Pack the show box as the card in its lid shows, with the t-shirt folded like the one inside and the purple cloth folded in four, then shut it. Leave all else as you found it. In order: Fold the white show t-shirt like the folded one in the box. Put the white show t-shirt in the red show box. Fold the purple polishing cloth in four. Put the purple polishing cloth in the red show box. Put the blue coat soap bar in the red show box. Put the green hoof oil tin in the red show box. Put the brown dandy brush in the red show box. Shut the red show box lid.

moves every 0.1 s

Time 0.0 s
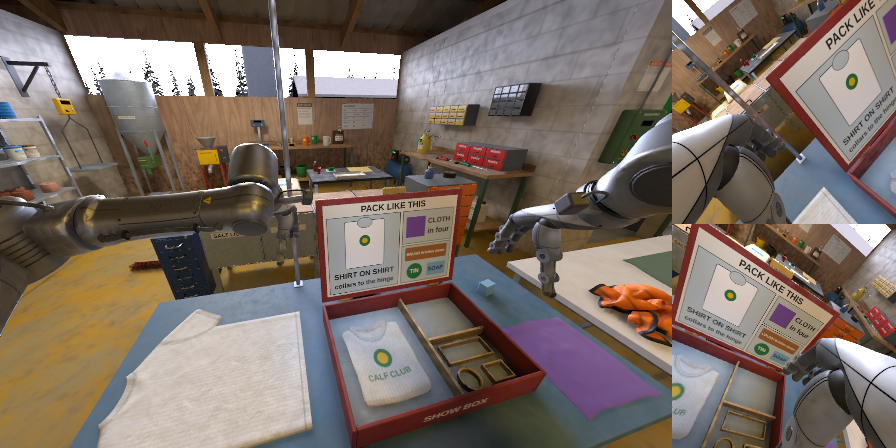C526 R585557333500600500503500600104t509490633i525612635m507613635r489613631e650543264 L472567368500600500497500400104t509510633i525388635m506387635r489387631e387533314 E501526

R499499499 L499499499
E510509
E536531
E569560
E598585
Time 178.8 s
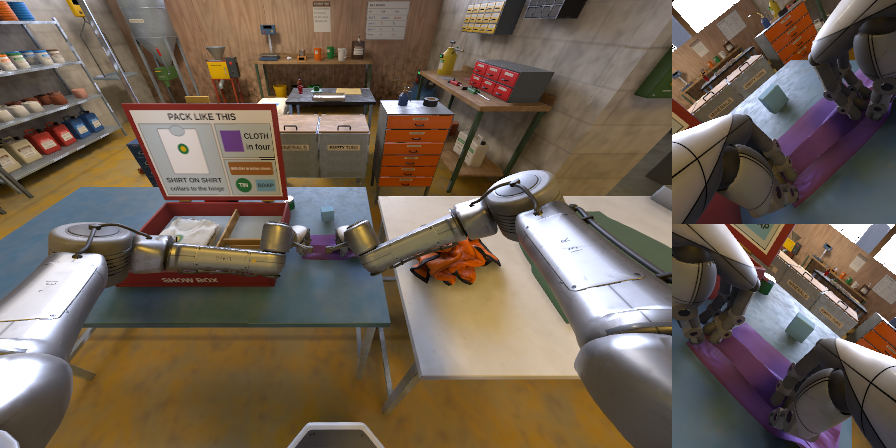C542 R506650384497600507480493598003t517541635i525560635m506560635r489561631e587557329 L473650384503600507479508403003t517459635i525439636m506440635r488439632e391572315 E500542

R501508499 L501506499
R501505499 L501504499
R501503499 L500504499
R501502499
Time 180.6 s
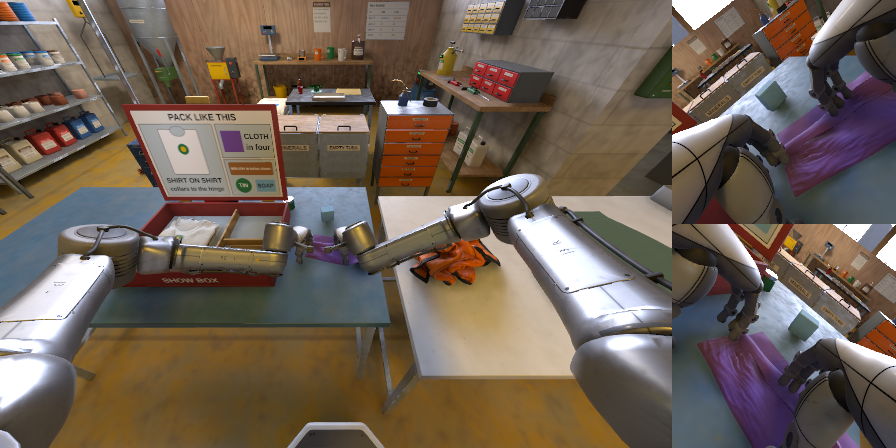C542 R506652386497600506479494598070t511504632i524589635m506590635r489587631e584558330 L473652387503600506479506402069t512494632i525413635m507404634r488413631e393574316 E500542

R501502501t502524500i500489500m500495500 Lt499505501m500507502
R501502502500500500500t504541496i499482498m500492499r500498500 L501501501t500501501m500507501
Rt504544490i499481496m500490498 L501501502500500500500t500499501
R500501503t502528492i499485497m500489498r500497500 L501501502t501497500
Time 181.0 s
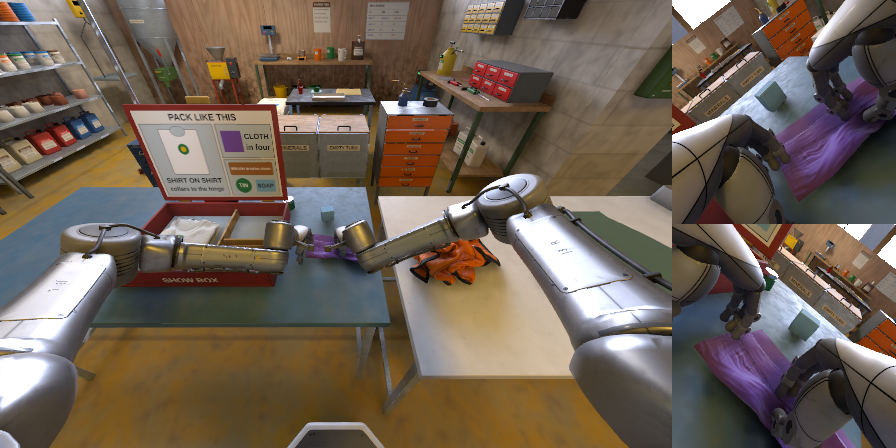C542 R506653387497600505479494598014t518546627i524569632m506581634r489585631e584558330 L473652388503600505479506402068t511497633i525412635m506412635r488412631e394574317 E500542

R500500502t499507499i500492499m500490499r500493500 L501501502t501494500
R500499502t497492505i500499502m500494501r500491500 L501501502t501491500
R499499502t496489506i501502502m500496501r500489500 L501501502t501491501
Rt497490504r500490500 L501501502500500500500t501491501
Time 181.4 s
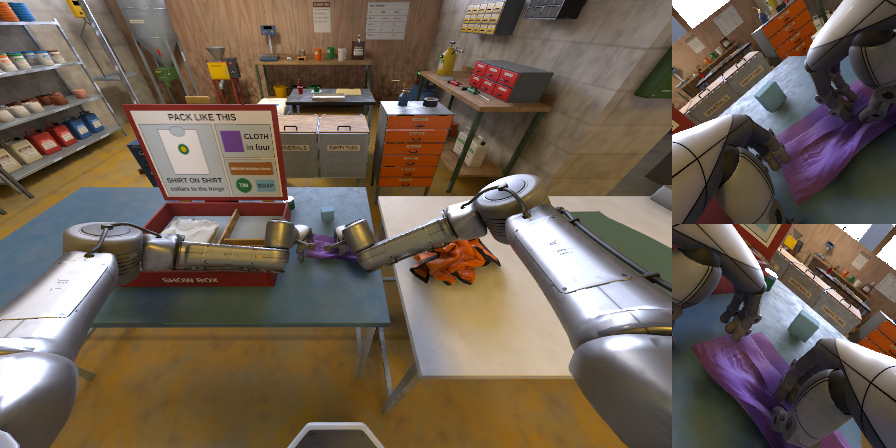C542 R505653388497600506479494598012t517541631i524566634m506573634r489574632e583559330 L474652389503600505479505402064t512492634i525412635m506412635r488412631e395574317 E500542

R500500502499500500500t498494502m500498501r500492500 L501501503t502490501
R500500502t498495502i500502501r500495500 L501501503t501491500
R500500502t499495502i500502501m500500501 L500501502t501492500
R500500502r500498500 L500501502t501493500
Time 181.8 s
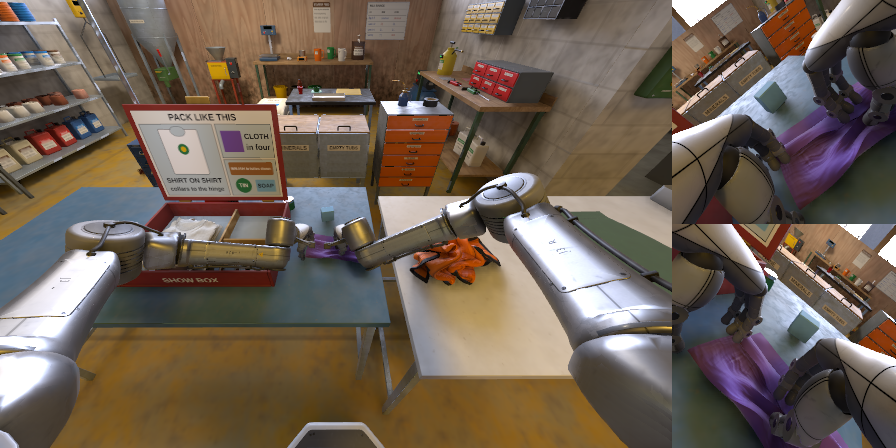C542 R505652389497600505479495598017t516537633i524568635m506571635r489567632e583558331 L474652390503600504479505402057t513485634i525412635m506412635r488412631e395573318 E500542

R500501502m500500501 L500501503
R500501502t499497501r500498500 L501501503
R500501502 L501501502t501497499
L501501501
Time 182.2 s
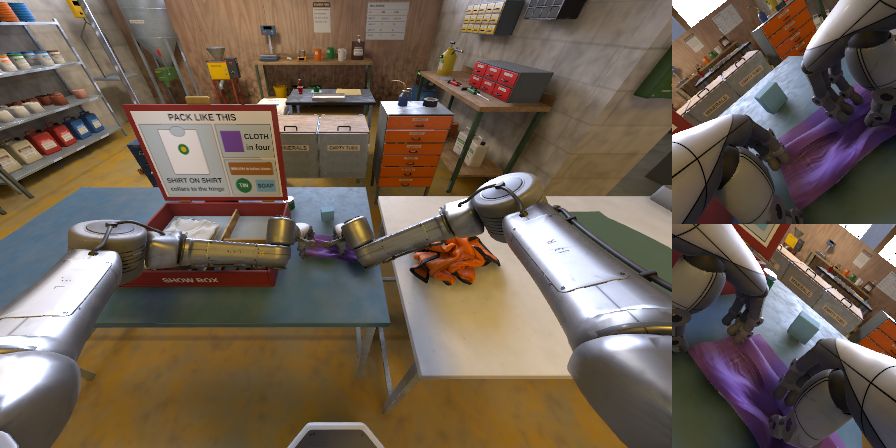C542 R505652391497600505479495598019t516534634i524568635m506570635r489565632e582558331 L474652391503600504479505402055t513483634i525412635m506412635r488412631e396573318 E500542

hold
Lt500499500
Lt500500501
Rt500499500 L500500499500500500500t500501501
R501499500497500499500e494493502 L500498500497500501500
R501496500495500499500e491488504 L500495500496500501500t500502500
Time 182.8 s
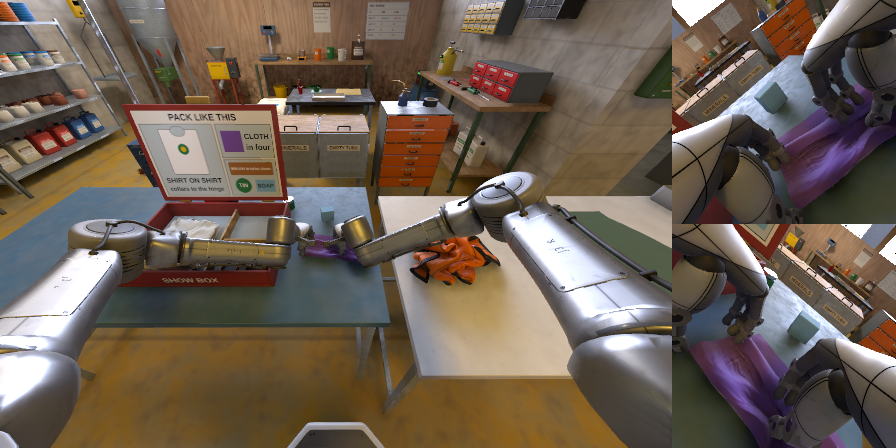C542 R505652390498600503479497598019t516534634i524568635m506571635r489565632e581557331 L474652391502600503479503402055t513483634i525412635m506412635r488412631e397572319 E500542

R501495502e493491503 L500493501497500501500t500503500
R501494502 L500494502
R500494505 L501495505
R500497508t499495501i501505501m500503500r500509500 L501497508
